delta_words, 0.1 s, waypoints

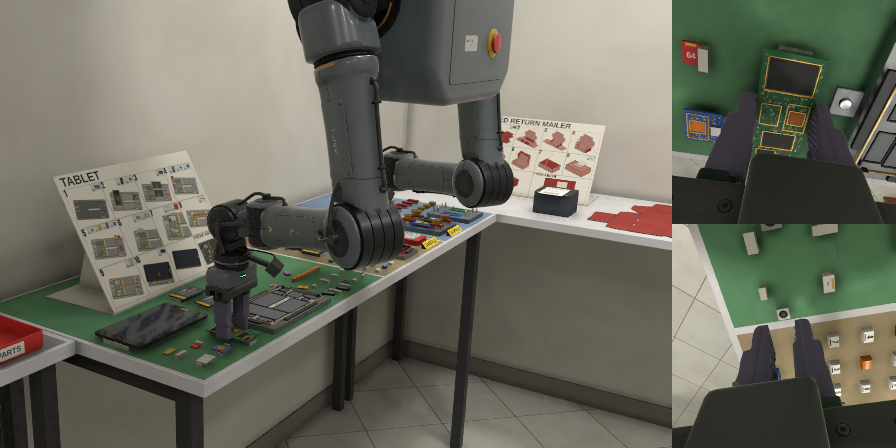R 84 529 1738, 0 100 0, -87 1 50, 18. L -176 560 1330, 0 100 0, 50 0 86, 41. Base. Camera 583, 1 26 97, 100 -3 0

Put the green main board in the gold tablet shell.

R up 1 tipaway 0 L right 15 up 29 away 36 tipaway 0 close 2 B500500500
